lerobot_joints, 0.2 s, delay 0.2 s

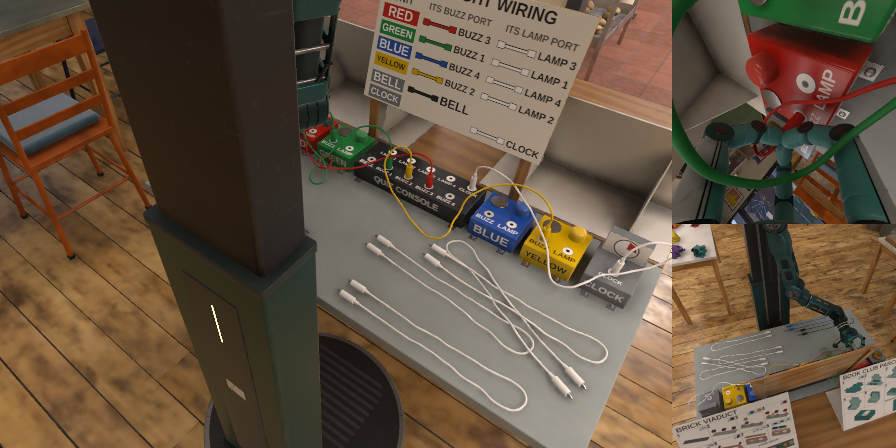R joints -62 8 58 -85 -55 -31, 415 343 79, 57 45 -69, -81 48 -35, 1, tips 0 -10 137, 5 3 134, -9 5 137. Torso joints 808. Base. Camera -417 -411 781, 57 43 -70, 60 -80 1
{"j1.pos": -61.7, "j2.pos": 8.1, "j3.pos": 58.3, "j4.pos": -84.6, "j5.pos": -55.5, "j6.pos": -30.9, "grip.pos": 0, "thumb_x.pos": 0.0, "thumb_y.pos": -9.8, "thumb_z.pos": 136.7, "index_x.pos": 5.1, "index_y.pos": 2.9, "index_z.pos": 133.9, "middle_x.pos": -8.7, "middle_y.pos": 5.0, "middle_z.pos": 136.9, "t1.pos": 808.0, "forward.pos": 0.0, "left.pos": 0.0, "turn_left.pos": 0.0}

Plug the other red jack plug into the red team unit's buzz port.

{"j1.pos": -63.7, "j2.pos": 1.6, "j3.pos": 72.5, "j4.pos": -79.1, "j5.pos": -58.4, "j6.pos": -39.5, "grip.pos": 17, "thumb_x.pos": 0.0, "thumb_y.pos": -20.6, "thumb_z.pos": 136.6, "index_x.pos": 17.0, "index_y.pos": 9.9, "index_z.pos": 136.9, "middle_x.pos": -18.0, "middle_y.pos": 9.9, "middle_z.pos": 136.3, "t1.pos": 808.4, "forward.pos": 0.1, "left.pos": 0.0, "turn_left.pos": 0.0}
